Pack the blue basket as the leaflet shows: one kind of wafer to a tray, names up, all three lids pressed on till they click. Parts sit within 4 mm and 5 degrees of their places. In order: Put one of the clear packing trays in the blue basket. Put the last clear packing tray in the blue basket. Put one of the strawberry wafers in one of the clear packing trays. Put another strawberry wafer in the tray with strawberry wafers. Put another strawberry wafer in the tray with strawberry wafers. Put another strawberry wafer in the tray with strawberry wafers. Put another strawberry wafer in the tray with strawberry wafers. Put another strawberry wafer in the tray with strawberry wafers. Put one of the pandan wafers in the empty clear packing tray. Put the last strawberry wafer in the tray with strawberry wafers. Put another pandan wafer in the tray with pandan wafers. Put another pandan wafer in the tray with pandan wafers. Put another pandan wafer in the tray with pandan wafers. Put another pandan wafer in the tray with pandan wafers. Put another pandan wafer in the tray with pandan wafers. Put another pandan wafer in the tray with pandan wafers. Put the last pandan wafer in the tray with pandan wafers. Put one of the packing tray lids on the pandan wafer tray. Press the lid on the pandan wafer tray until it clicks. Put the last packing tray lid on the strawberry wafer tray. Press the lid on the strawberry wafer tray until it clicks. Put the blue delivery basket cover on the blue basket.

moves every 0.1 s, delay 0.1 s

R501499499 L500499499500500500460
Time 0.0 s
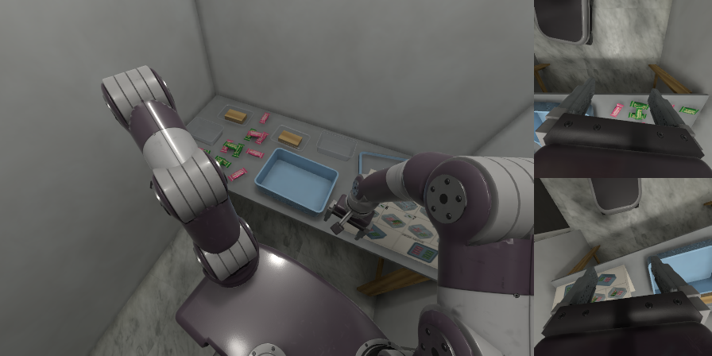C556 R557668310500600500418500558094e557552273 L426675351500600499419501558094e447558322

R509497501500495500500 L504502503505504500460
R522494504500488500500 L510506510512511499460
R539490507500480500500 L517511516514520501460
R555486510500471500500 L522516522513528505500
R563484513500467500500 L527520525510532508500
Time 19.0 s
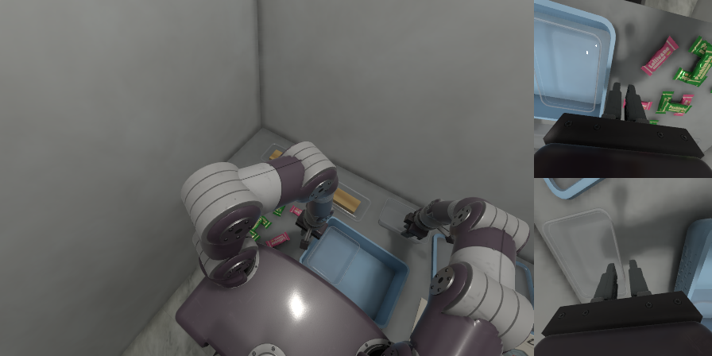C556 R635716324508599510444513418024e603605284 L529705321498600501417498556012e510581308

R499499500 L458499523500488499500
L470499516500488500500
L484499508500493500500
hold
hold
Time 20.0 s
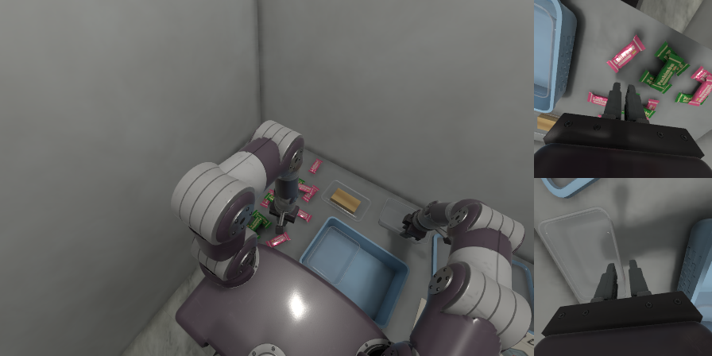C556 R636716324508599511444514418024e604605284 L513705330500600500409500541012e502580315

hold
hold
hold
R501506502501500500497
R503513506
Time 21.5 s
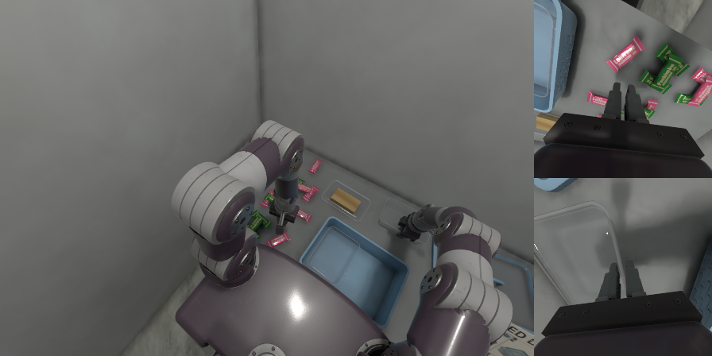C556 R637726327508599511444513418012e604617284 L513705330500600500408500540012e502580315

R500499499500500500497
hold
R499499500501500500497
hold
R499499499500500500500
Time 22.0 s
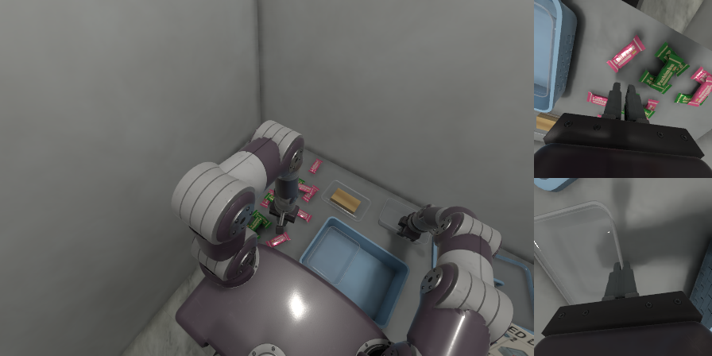C556 R637726327508599512444514419002e604616284 L513705330500600500408500540012e502580315

hold
R500499499500500500497
hold
hold
R499499499500500500507
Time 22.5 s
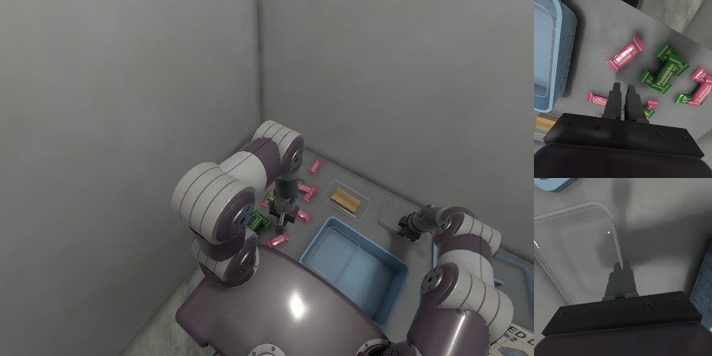C556 R637726327508599512444514419002e604617284 L513705330500600500408500540012e502580315

R499497500
R499485500
R500471500
R499458499
R498449498499501500500
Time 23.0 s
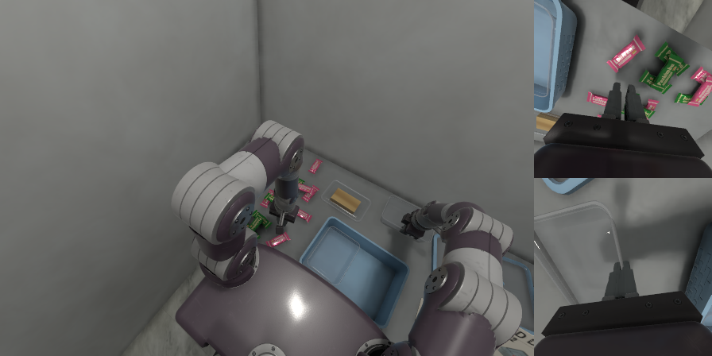C556 R637715327508599512444514419002e604605284 L513705330500600500408500540012e502580315

R494448496499505501500
R488453492499510501500
R478472485499517502500
R469488480499524502500
R465497477499528502500
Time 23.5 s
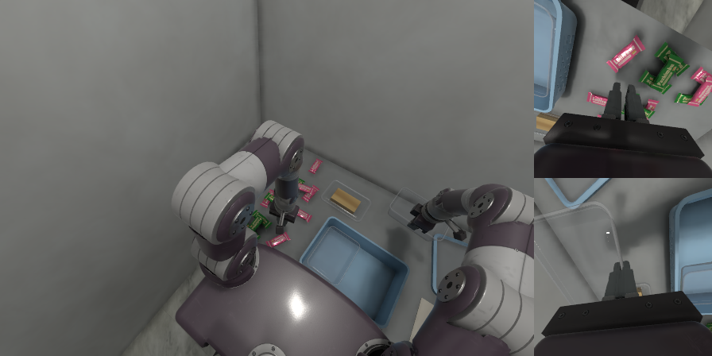C556 R626696320509599508421512440002e598584282 L513705330500600500408500540012e502580315

R464499477499529502500
R465500477499529502500
R465500477499528502500
R465500478499528501500
R465500477499528500500
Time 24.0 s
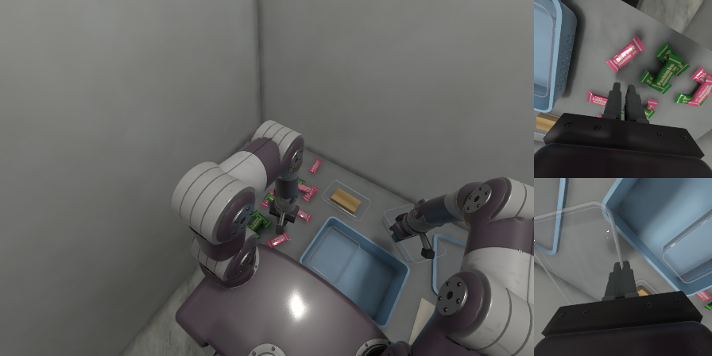C556 R608696308510600501401510489002e588576281 L513705330500600500408500540012e502580315

R465500477499528500500
R465499477499528500500
R465499477499528499500
R465500477499529499500
R465501477500529499500
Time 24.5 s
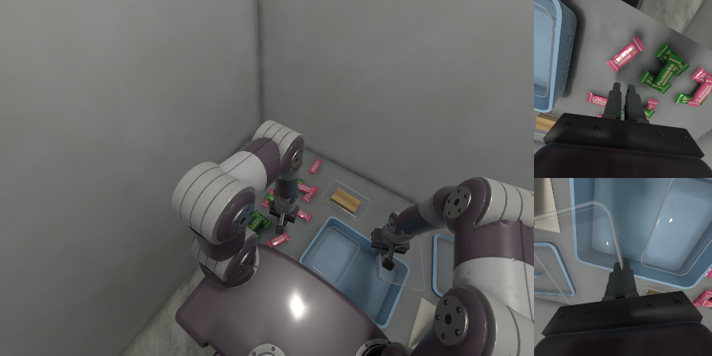C556 R589696295511599494410512542002e576573278 L513705330500600500408500540012e503580315

R467503478500527498500
R476512484500518499500
R487520491500510500500
R495515496
R498505498500501500500
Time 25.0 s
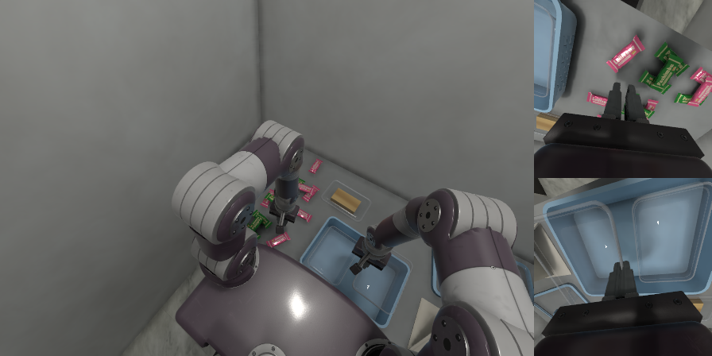C556 R580702289510599491423514562002e569578277 L513705330500600500408500540012e503580315

hold
hold
R500499499
hold
hold
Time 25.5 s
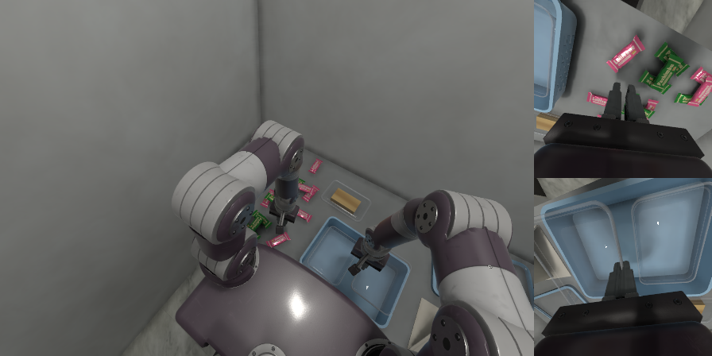C556 R580702289510599491423514562002e569578277 L513705330500600500408500540012e503580315

hold
hold
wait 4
L501499499
hold
hold
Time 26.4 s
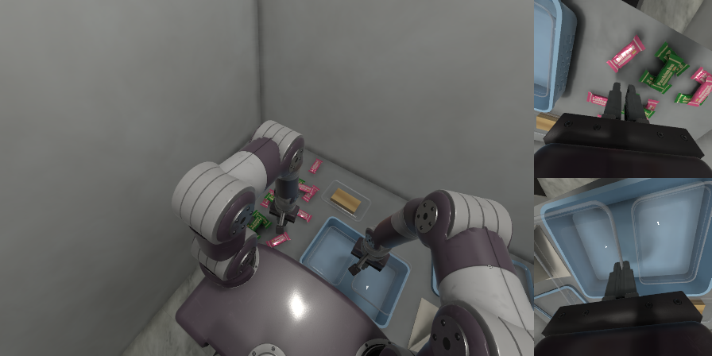C556 R580702289510599491423514562002e569578277 L514705330500600500408500540012e503580315

hold
R500511498
R501524497
R501533497 L500500499
R500536498501499500500
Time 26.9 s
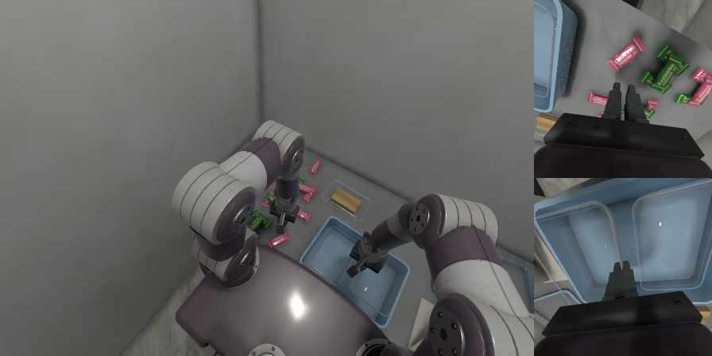C556 R581714289510599491423514562002e570587279 L514705330500600500408500540012e503580315

R499531499
R498523500
R497516501
R497511502
R498505501
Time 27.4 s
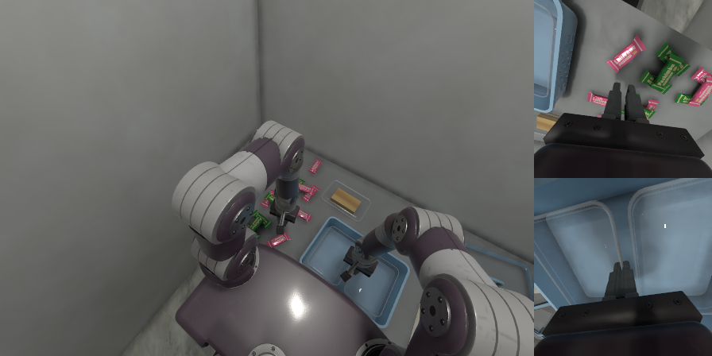C556 R580724289510599491422514561002e570599280 L514705330500600500408500540012e503580315

R499500499500500500510
R500500499
hold
R501499499
hold
